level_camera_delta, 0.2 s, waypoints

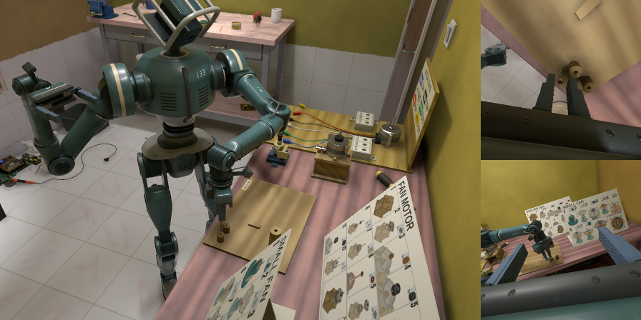R -427 424 826, 85 7 -53, -53 2 -85, 110. L -39 739 765, 0 100 0, 22 0 -98, 19. Base. Camera 804, 2 57 82, 100 -3 0

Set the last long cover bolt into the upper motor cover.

R500500500 L500500500500500500489
